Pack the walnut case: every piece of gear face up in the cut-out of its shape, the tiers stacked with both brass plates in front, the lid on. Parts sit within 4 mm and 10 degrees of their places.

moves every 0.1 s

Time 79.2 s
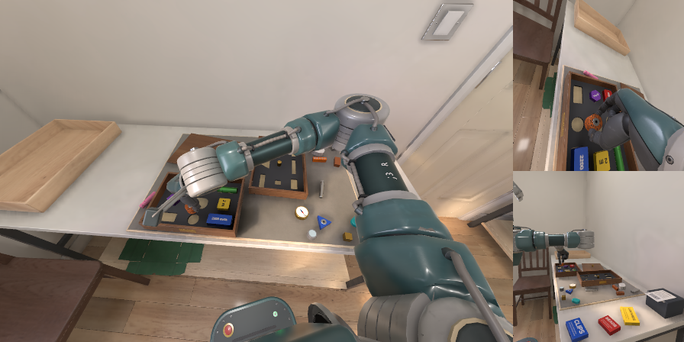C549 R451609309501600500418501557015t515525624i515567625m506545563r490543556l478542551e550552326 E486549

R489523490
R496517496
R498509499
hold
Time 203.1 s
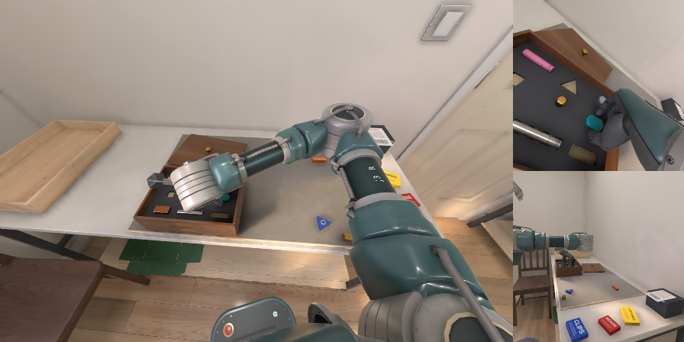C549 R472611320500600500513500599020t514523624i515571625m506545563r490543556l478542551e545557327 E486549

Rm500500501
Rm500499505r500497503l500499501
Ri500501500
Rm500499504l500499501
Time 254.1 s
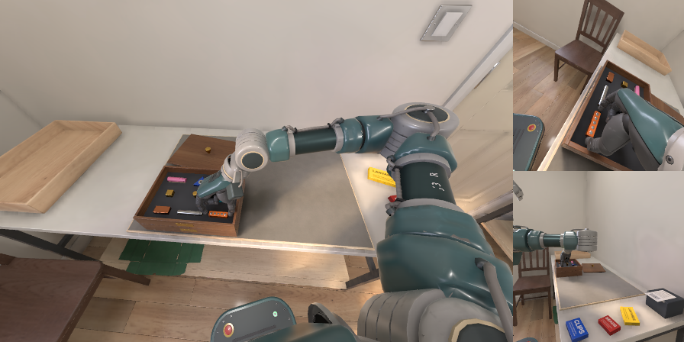C549 R471610306503598480400505509039t515509624i515583625m506543569r490541561l478539554e575552318 E486549

Rt500500501m500500505r500500502
Rr500500502l500500502
Rt500502500
Rm500500501r500500502
Rr500500502l501500502
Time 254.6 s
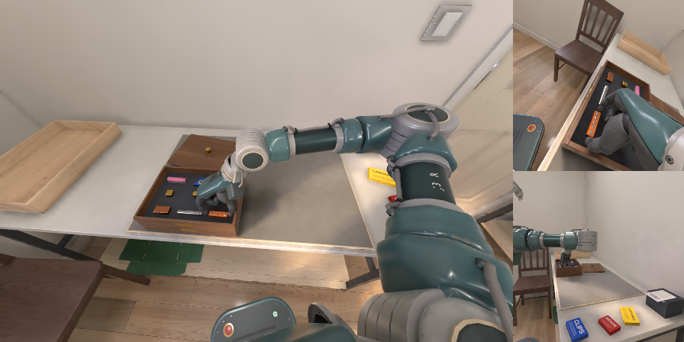C549 R471610306503598480400504509038t515510624i515583625m506543574r490541564l478539557e575552318 E486549

R499498499r500500502
R499494499
R499489499l500500501
R500485498
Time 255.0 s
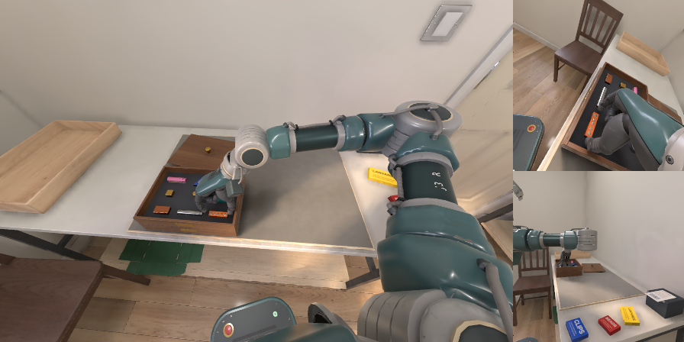C549 R471607306503598480400504509038t515510624i515583625m506543574r490541566l479539559e575551318 E486549

R499480500502500500500
R497475505506500501500
R495475510510500501500
R495481511512500501500
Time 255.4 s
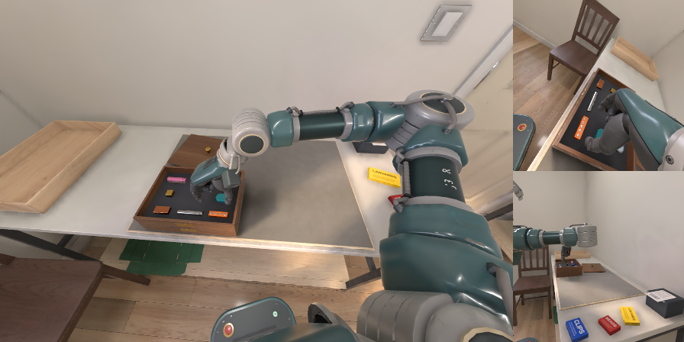C549 R469598309501599490400502509038t515510624i515583625m506543574r490541566l479539560e575547317 E486549

R495488510511500501500e499488499
R496493507508500501500
R498496504505499501500
hold
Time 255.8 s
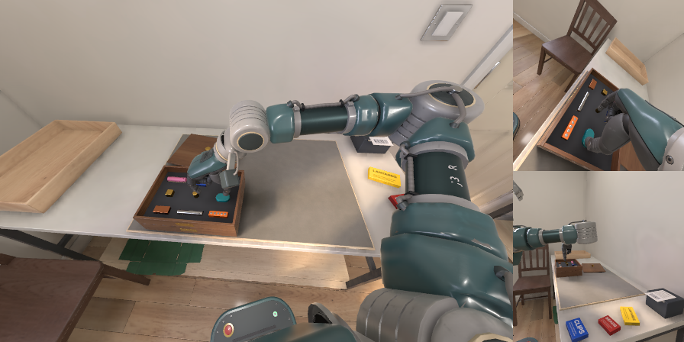C549 R468595313500600500400500509038t515510624i515583625m506543574r490541566l479539560e575543317 E486549

hold
R499500499
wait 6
Ri501501500
Rt500496501i502506501m499500508
Rt500489501i504513501m499510530
Rt500482499i506519499m499537546
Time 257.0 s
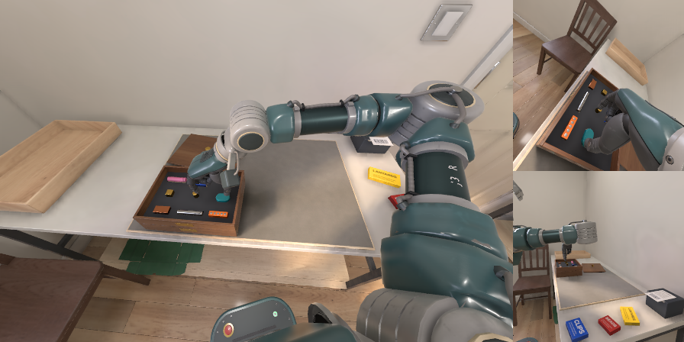C549 R468595313500600500400500509046t515506625i517590626m505543585r490541566l479539560e575543317 E486549

Rt500482498i506513499m501560540
Ri503507499m501553521
Ri503504499m501528504
Rm500510500
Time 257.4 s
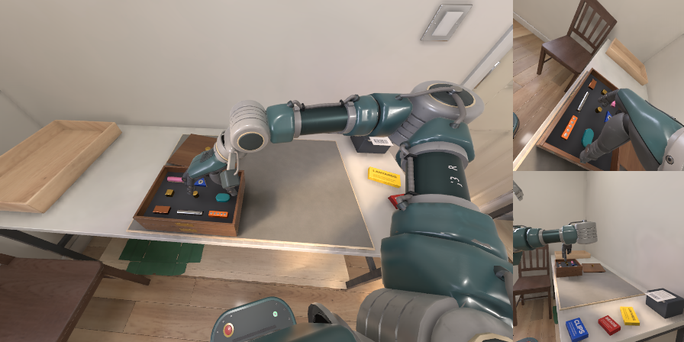C549 R468595313500600500400500509096t515488623i522604625m506603626r490541566l479539560e575543317 E486549

Rm500504500
R499498499
R499492499500501500500
R498485502500503500500
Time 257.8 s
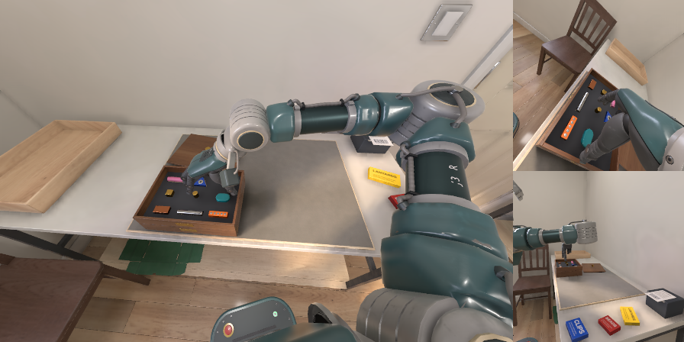C549 R468594313500600500400500509096t515488623i524604625m506606626r490541566l479539560e575542317 E486549

R496478508500507500500
R494478515500512500500t500504502i500496501m500495500
R493487520500516500500t500510502i500490501m500490500
R492498523500518500500t500512501i500490500m500489500
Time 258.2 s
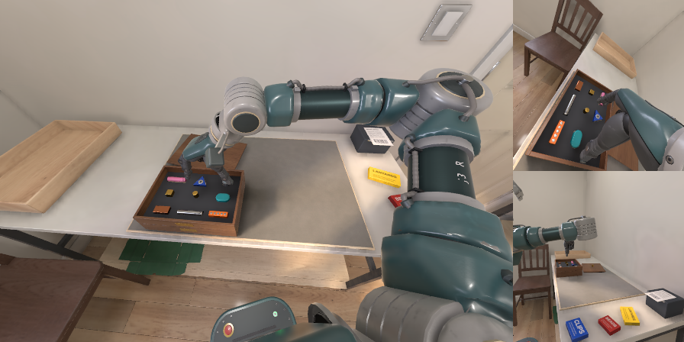C549 R467586318500600500402500522096t515489623i524601626m506604626r490541566l479539560e573538317 E486549

R492506524500518500500t500512501m500489500e490495503
R492508525501518500500t500508500i500493499m500488500
R492509525501519500500i500489500m500488500
R492510524500519500500t500502498i500488500m500488500
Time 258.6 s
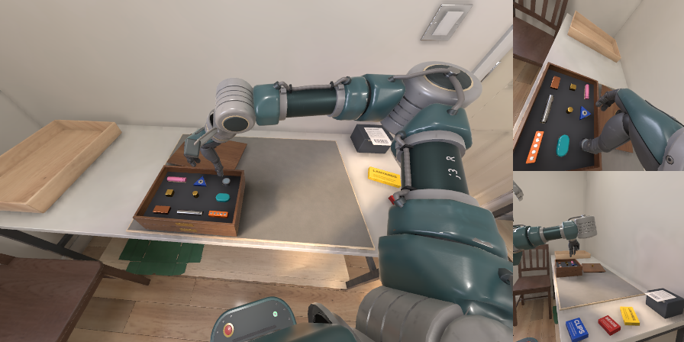C549 R464588329500600500412500547070t515504626i523590626m506589626r490541566l479539560e568536319 E486549

R492510524500519500500t500507499i500489500m500488500
R492510524500518499500t500511500i500488500m500488500
R492510524501518499500t500511500i500495500m500495500
R491510524501519500500t500511500i500495500m500496500e481500506
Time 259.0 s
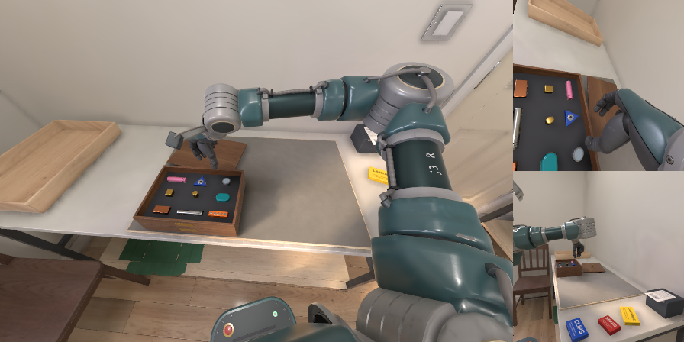C549 R460593341500600499430501571045t515513624i523573626m506573626r490541566l479539560e561538322 E486549

R491510524501519500500t500500499
R492510524500519500500t500504499i500494499m500495499r500500499l500500499
R492510524500518500500t500502500i500499500m500499500r500499500l501500500
R492510524501518500500t500504501
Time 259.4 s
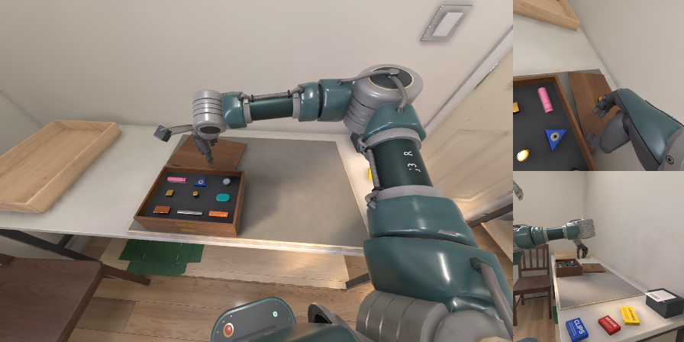C549 R457598351500600499452501588036t515518624i523569625m506570625r490541565l479539559e552539324 E486549

R492510524501519500500t500501500l500500501
R492509523501519500500t500506499i500497499m500497499l500500499
R492509523500518499500t500503500i500501500m501500500l500500501e474502502
R492510524500518499500i500501500m500501500l501500500
